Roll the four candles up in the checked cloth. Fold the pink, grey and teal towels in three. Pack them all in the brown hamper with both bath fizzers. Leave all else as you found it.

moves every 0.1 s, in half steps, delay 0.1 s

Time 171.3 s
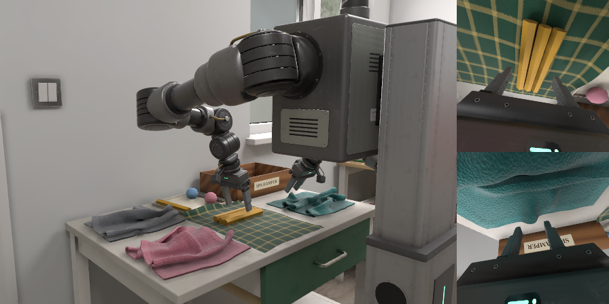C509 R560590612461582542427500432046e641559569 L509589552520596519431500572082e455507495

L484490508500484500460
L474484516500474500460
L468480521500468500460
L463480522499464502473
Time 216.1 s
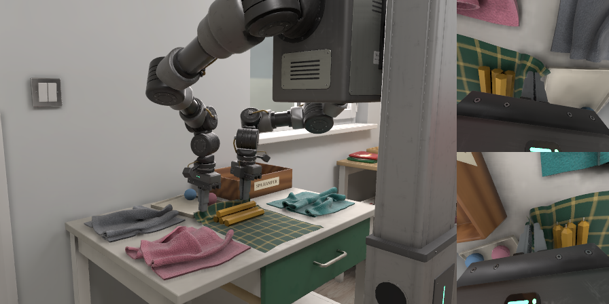C509 R514590582494600507570509429007e577516581 L480590548494600506430492571002e462489497

R517482485513500512500e537496521 L508482490513500512500
R517484485514500514500e537498521 L513482488516500515500
R515482484515500517500e539494522 L512480486517500516500
R515484484519500518500e537494519 L516484481519500518500
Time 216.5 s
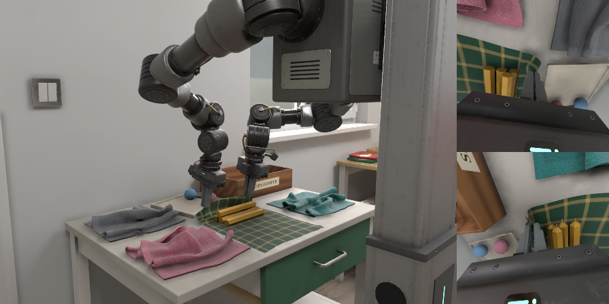C509 R518587579485597516568522430007e585515585 L482586545485598516432478570002e458488494

R517484485520500519500e536494517 L516486481519500518500
R518490483519500518500e537504509 L516492481519500518500
R515494484519500518500e540512503 L516494483519500518500
R515498484519500518500 L516496483520500521500
